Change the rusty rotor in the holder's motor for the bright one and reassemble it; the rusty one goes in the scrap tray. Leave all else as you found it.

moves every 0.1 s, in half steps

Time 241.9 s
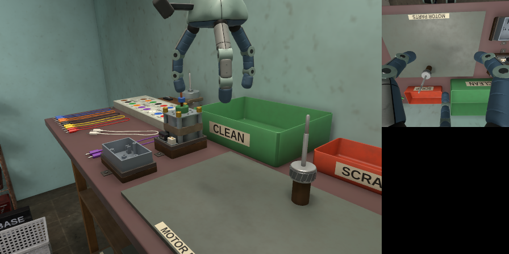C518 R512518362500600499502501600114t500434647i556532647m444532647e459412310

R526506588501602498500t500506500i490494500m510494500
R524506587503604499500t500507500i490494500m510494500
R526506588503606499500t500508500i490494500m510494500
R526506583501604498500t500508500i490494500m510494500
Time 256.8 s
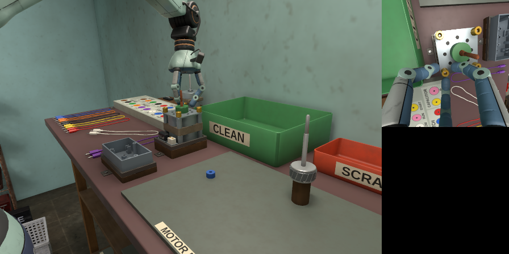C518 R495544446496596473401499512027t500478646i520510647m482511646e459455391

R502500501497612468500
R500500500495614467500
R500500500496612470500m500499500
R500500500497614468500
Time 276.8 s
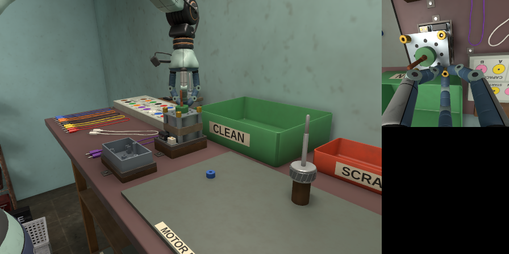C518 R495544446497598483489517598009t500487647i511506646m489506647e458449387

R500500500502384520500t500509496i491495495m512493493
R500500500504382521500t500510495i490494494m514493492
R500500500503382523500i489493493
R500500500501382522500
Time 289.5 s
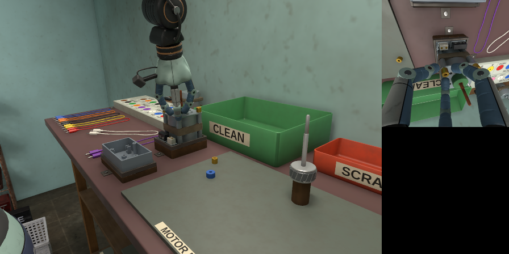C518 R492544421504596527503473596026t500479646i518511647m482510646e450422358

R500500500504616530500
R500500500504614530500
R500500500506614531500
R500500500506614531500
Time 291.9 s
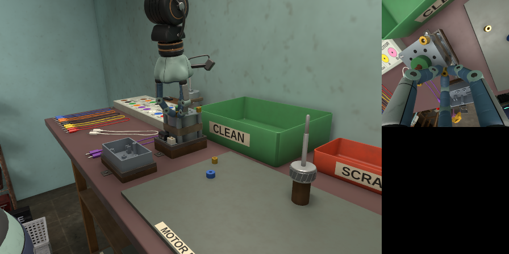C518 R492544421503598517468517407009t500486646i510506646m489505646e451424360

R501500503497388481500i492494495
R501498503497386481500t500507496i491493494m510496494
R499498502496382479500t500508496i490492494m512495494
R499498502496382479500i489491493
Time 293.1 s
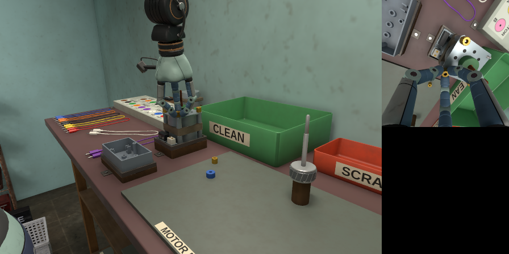C518 R492544422503598517574486566009t500488645i509507647m488506646e451424360

R497500501495386481500
R497500501497384481500
R498498499497382481500
R498500499497384481500
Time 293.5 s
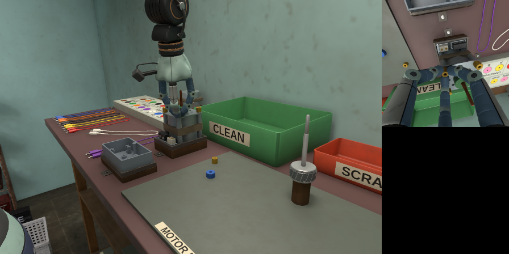C518 R491544422503598517494483598008t500487645i509507646m488506646e451424360

R498500499497384481500
R498500499497384481500
R498500499498382480500
R498500499498382480500i492490494m514495493
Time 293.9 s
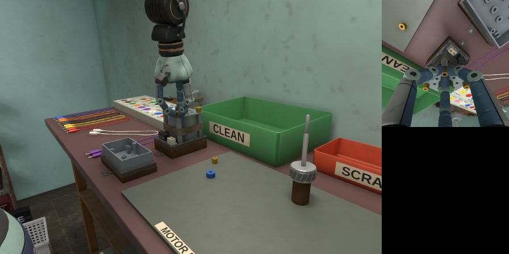C518 R491544422502598517419492558008t500487646i508506646m489506646e451424360

R500500500496384479500
R501500498495384481500
R501500498497384481500
R502500501497388481500t500506497i494494496m509496495
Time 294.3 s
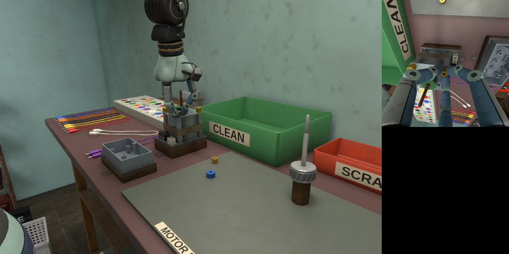C518 R491544421502599517403506476008t500486646i509506646m490506646e451424360

R500500500500416485500t500502499i498498499m503498499
R500500500506454492500t500499500i501501500m499500500
R500500500514520504500t500497500i502501500m497502500
R500502500518578514500t500495500i504502500m495503500
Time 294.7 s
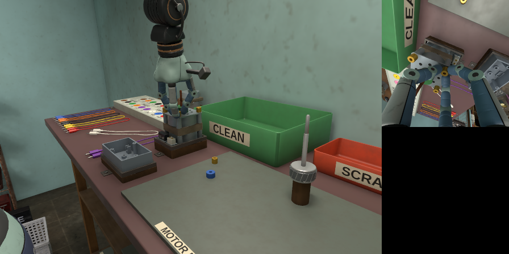C518 R491544422503597523406511467013t500484646i511507646m489508646e451423359

R500502500514606523500t500493500i508504500m492504500
R500500500508612527500t500496500i508504500m494503500
R500500500504614530500i505503500
R500500500504614530500
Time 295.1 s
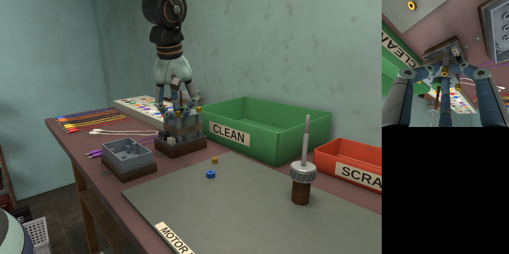C518 R491544422504596526413491548026t500479646i518511646m482511646e450422358

R500500500504614530500
R500500500507612529500
R500500500506616531500
R500500500504616530500i500499500
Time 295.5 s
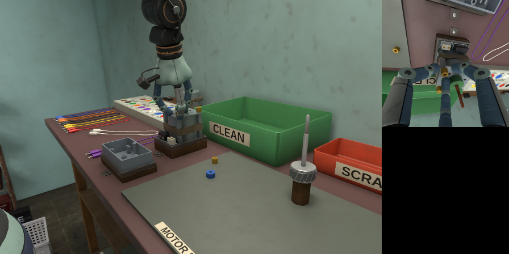C518 R491544422504596527482475595026t500479646i518511646m482511646e450422358

R500500500504614530500
R500500500506614531500
R500500500506614531500
R500500500504612530500
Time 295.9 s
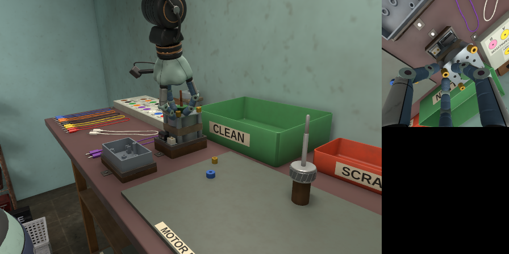C518 R491544422504596527565477573026t500479646i519510646m482511646e450422358

R500500500504612530500
R500500500504614530500
R500500500506616531500
R500500500507612529500i500501501
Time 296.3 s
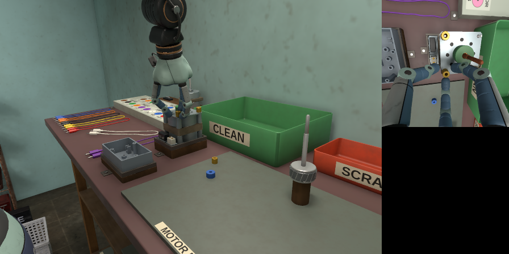C518 R491544422504596527600496497026t500479646i518510646m482511646e450422358

R500500500504614530500
R500500500504612530500
R500500500506616531500
R500500500504614530500
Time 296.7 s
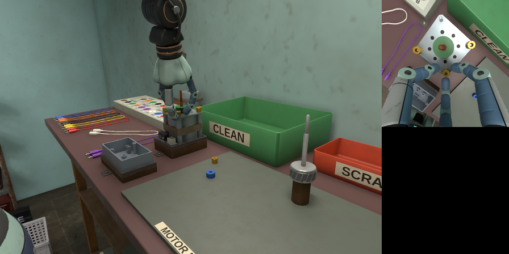C518 R491544422504596527563518424026t500479646i519511647m482511646e450422358

R500500500504614530500
R500500500504614530500t500504501i495497500m503498501
R500500500502614529500
R500500500497608527500t500505500i495497499m503497500
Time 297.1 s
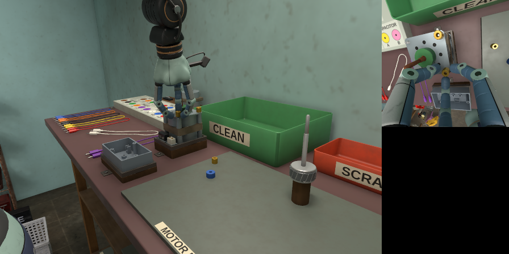C518 R491544421504597525481525405020t500482647i515509647m484510647e450422358

R501498503491586520500t500506500i495497500m505497500
R501498503487560514500t500506500i495497500m505497500
R499500502491530507500t500505500
Rt500501499i499500499m505497499
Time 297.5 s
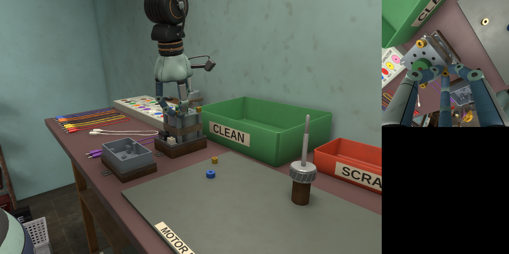C518 R491544422503599517445516418011t500487648i512507648m489507647e451423360

Rt500500499m505497500
Rt500504499i495498498m503498499
R500500500500492500500t500508497i491495496m506497496
R500500500499452493500t500511495i488493494m508495494
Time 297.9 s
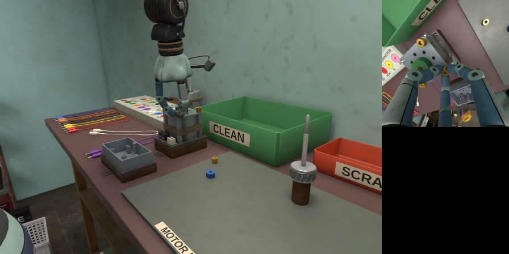C518 R491544422503599517451516414009t500487647i512506647m490506647e451424360

R500502500497408486500t500510495
R500500500497386481500m510496495
R500500500497384481500i488491493m511496494
R500500500498382480500t500511495i487490492m512495493
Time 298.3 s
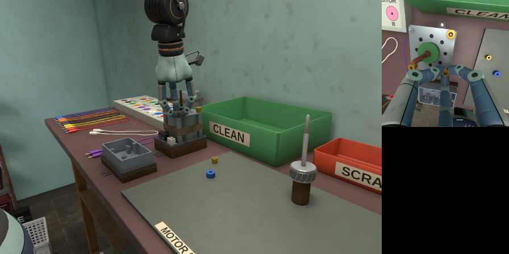C518 R491544422503599517532515406008t500488647i511507647m490505646e451424360

R500500500498382480500m513495493
R500500500497384481500
R500500500495384481500i487489492
R500500500497384481500
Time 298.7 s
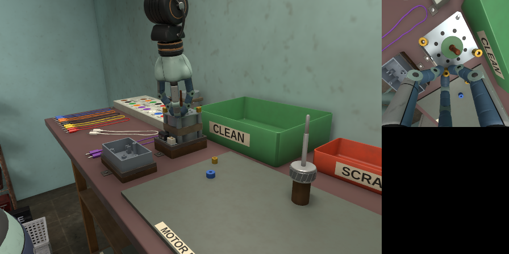C518 R491544421503599517593503465008t500489646i511507647m490505646e451423360

R500500500497382481500
R500500500497384481500
R500500500498384480500
R500500500498384480500
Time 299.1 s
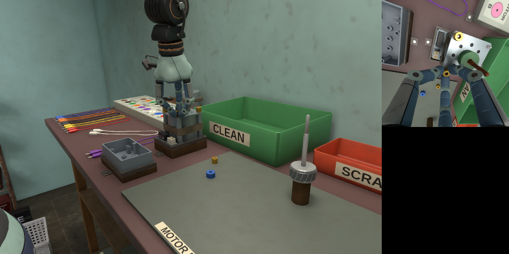C518 R492544421503598518587489548008t500489646i511507648m490505646e451423360

R499500502496382479500i486488491m514496493
R499500502495382481500
R499500502495384481500
R499500502497384481500
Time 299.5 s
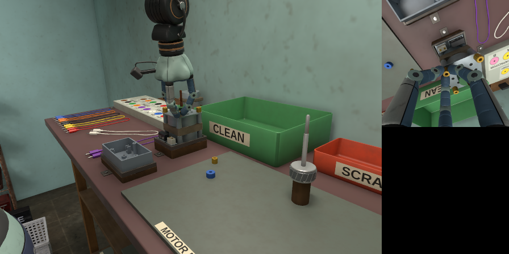C518 R492544421503598517516483597008t500489646i511507648m490506647e451423360

R499500502497382481500
R499500502497386481500
R499500502498384480500
R497500501498384480500t500508496i487488491m516496492
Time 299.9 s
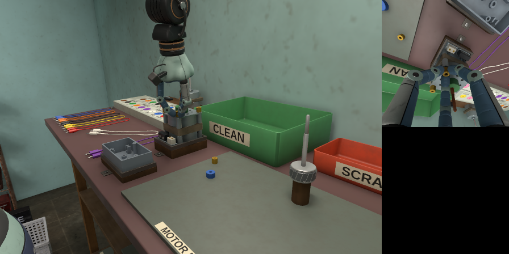C518 R492544421503598517434489574008t500489646i511507647m489506647e451424360

R497500501496382479500
R497500501495384481500
R497500501497384481500
R498500499497384481500
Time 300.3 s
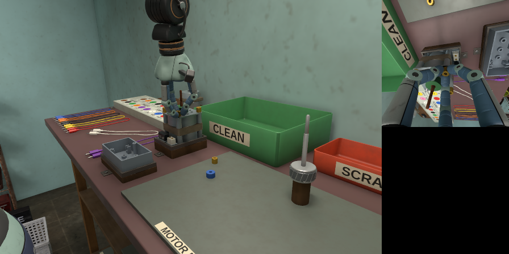C518 R492544422503598517400503497008t500488647i511506647m490506647e451424360

R498500499497390481500t500508497i490492494m511497494
R498502499500416485500t500503499i497497498m504499498
R498502499506454492500t500499500i501501500m499501500
R499502497512520503500t500497499i503502500m497502500
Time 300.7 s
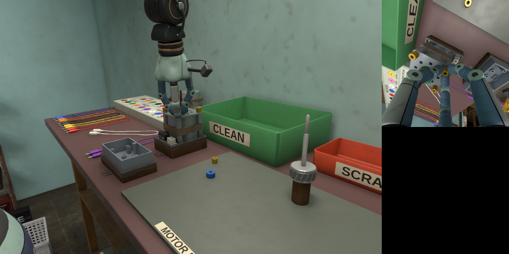C518 R491544422503598520413512452011t500486648i512507647m489506647e451423360

R499502497518578514500t500496499i504503500m496503500
R499502497516606524500t500492499i507505500m492505500
R499500497510614528500i505503500m494504500
R500498500504616530500t500496500
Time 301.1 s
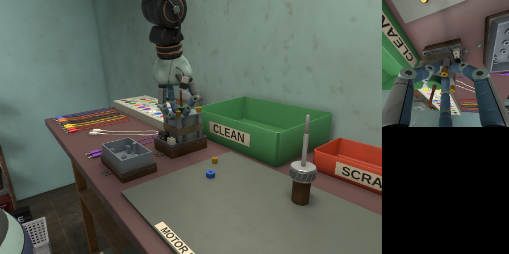C518 R491544421504596526404497528026t500479646i518510647m482510647e450422358

R500500500504612530500i501500500
R500500500504612530500
R500500500504614530500
R500500500504614530500
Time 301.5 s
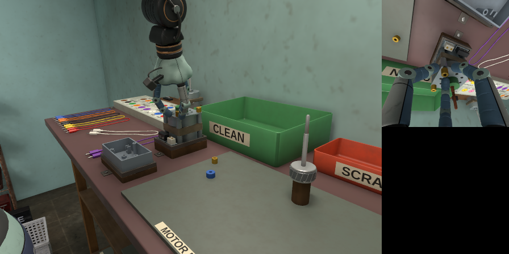C518 R491544421504596526460478589027t500478647i519510647m482511647e450422358

R500500500506616531500
R502500501506614531500
R500500500504614530500
R500500500504614530500
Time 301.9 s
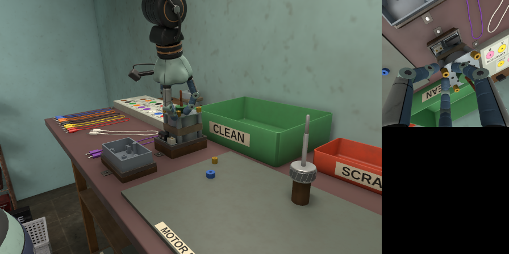C518 R491544421504596526546475585027t500478647i519510647m482511647e450422358

R500500500506616531500
R500500500506614531500
R500500500504612530500
R500500500504614530500
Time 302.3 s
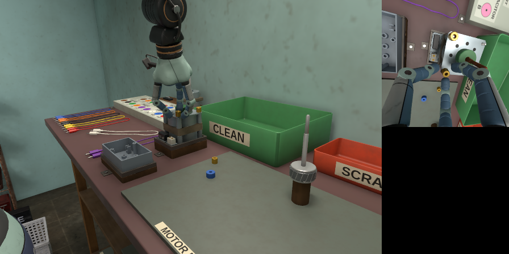C518 R491544421504596526597490520027t500478647i519510647m482511647e450422358

R500500500504614530500
R500500500506616531500
R500500500506616531500
R500500500504614530500
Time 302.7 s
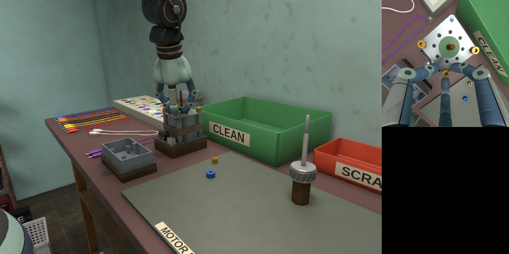C518 R491544421504596527578513439027t500478647i519510647m482511647e450422358

R500500500504612530500
R500500500504612530500
R500500500504612530500t500505500i494497500m505497500
R500500500501616529500
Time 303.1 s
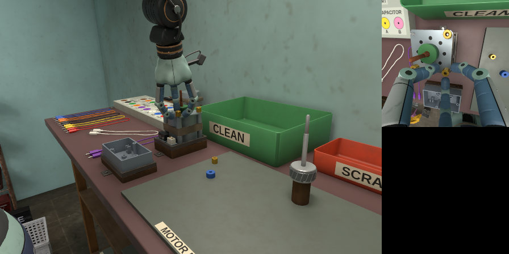C518 R491544421504597526501526403023t500481647i517509647m483510647e450422358

R499500502497610527500t500505500
R501500503491584520500t500505500i494497499m505497499
R501498503487556514500t500505500i494497499m505497499
R502500501491530507500t500505500m505497500
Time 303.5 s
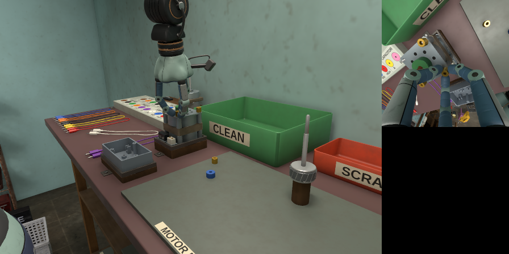C518 R492544422503598517447516417011t500486647i512507648m489507647e451423360

R500500500t500500499i499500499
Rt500503498i495498497m503498498
Rt500507497i491495495m508495495
R500500500501492498500t500509496i489494494m508495494
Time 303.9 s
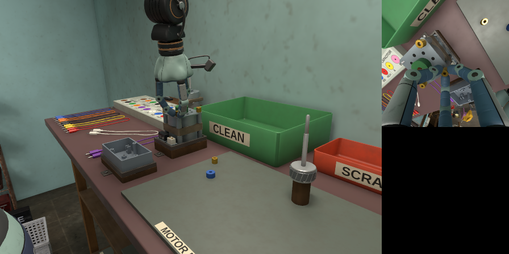C518 R491544421503599517446516417009t500487647i511506647m490506646e451424360

R500500500499452493500i490495495
R500500500497408486500
R499500502497388481500i490494495m508495495
R499498502497384481500t500508496i489493494m510495494
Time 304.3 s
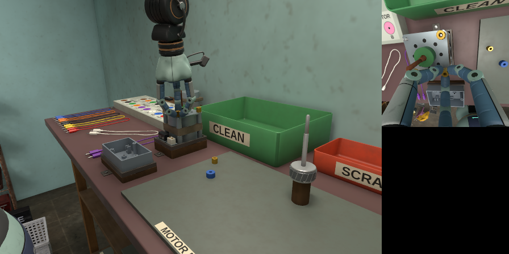C518 R492544422503599517510516402009t500487646i511507647m490506646e451424360

R500498500497384481500t500509496i488492493m511494494
R500500500498382480500i487491492
R497498501498382480500
R497498501495382481500
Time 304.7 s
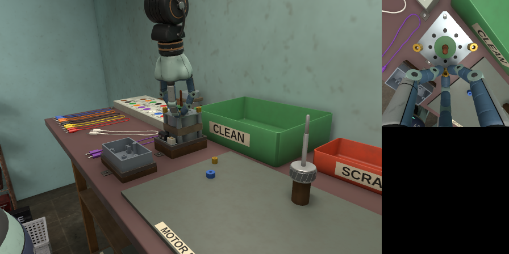C518 R492544422503598517583507445009t500488646i511507647m490507646e451423360

R499500502495384481500m511493493
R500500500497382481500
R498498499497382481500
R497498501497384481500
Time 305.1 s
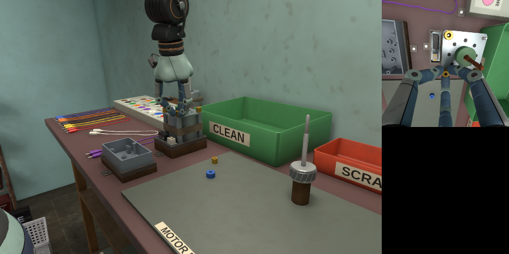C518 R491544422503599517596492528008t500488646i510507647m489507646e451424360

R497500501498382480500
R500500500498382480500
R500500500495384481500
R500500500495386481500m514493492
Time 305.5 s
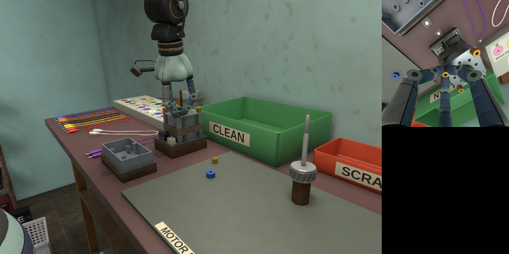C518 R491544422503599517538483591008t500488646i510506647m488506646e451424360

R500500500497382481500
R500500500497382481500
R500500500498382480500
R499500502498382480500
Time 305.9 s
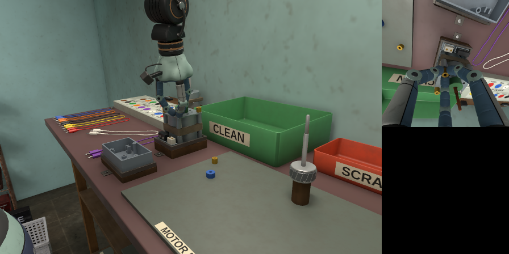C518 R491544421503598517452486587008t500488646i509506646m488506646e451423360

R499500502497384481500i489493493m515494492
R499500502497384481500
R499500502498382480500
R499500502498384480500i489494494m516495492
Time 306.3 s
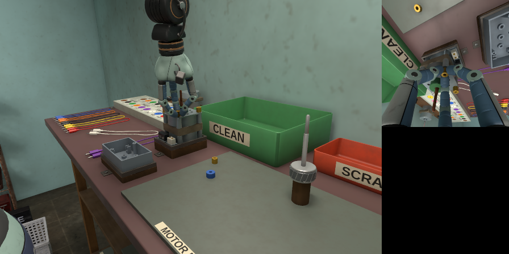C518 R491544421502598517402499519008t500488646i510505646m488506646e451423360

R499500502496382479500
R499500502497388481500t500507497i492496496m512496494
R497500501500414485500t500502499i497499499m504498498
R498500499506452492500t500499500i500501500m498500500
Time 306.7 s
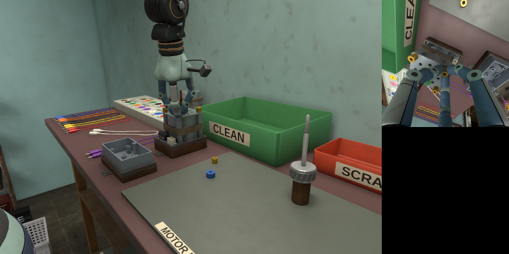C518 R491544421503598518413512451010t500487647i511505646m489506646e451423360

R498500499514520504500t500497500i502501500m496502500
R498500499518578514500t500496500i504502500m495503500
R498500499514606523500t500493499i507505499m494504500
R500500500510614528500i507505499
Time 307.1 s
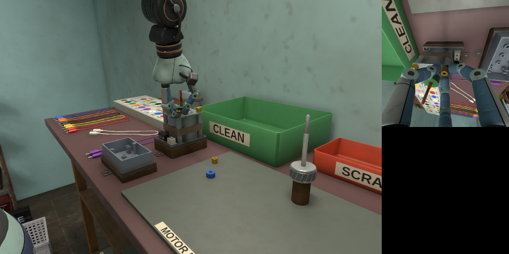C518 R491544421504596526400503507021t500481646i516508646m483509646e450422357

R500500500504614530500t500497500i504503500
R500500500504614530500m499501500
R500500500504614530500
R500500500506614531500
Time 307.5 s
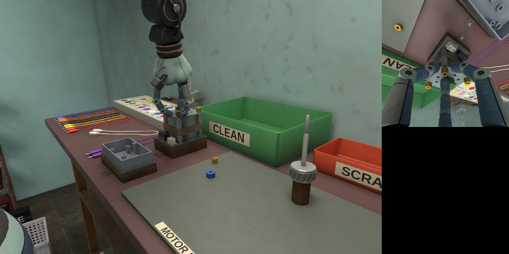C518 R491544422504596526441481578026t500479647i519510646m482510646e450422357

R500500500506614531500
R500500500504616530500t500505500i496498500m504498500
R500500500501612529500
R499500502496612529500t500505500m504498500
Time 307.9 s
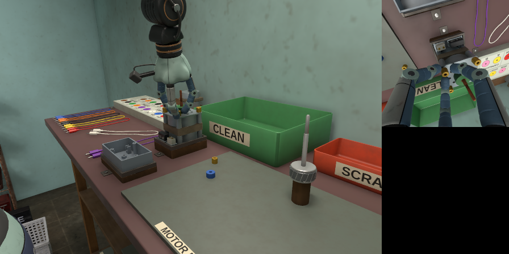C518 R491544421504597524525475594019t500483647i516509646m484509647e450422358

R501500503492588523500t500505500i496498500m504498500
R501500503490556513500t500505500i496498500m504498500
R501500503492528508500t500505500i496498500m504498500
R500500500497510503500t500500499i496498500m502499500
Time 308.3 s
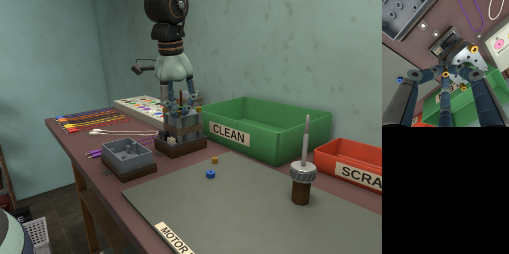C518 R491544422503598517559484580012t500487647i512507647m487507647e451423360

Rt500500499i496498500m500500499
Rt500504498i497498498m504498498
R500500500501492498500t500508497i493496496m508495496
R500500500499452493500t500509497i492495495m510493495
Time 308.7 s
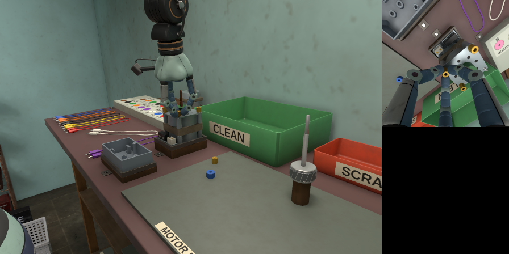C518 R491544422503598518553484583010t500488646i511507646m488507647e451423360

R500500500497408486500i492495495
R500500500497388481500i492494495m510494495
R500500500496384479500t500509496i491493494m512494494
R503500499496384479500i490493494m514494493
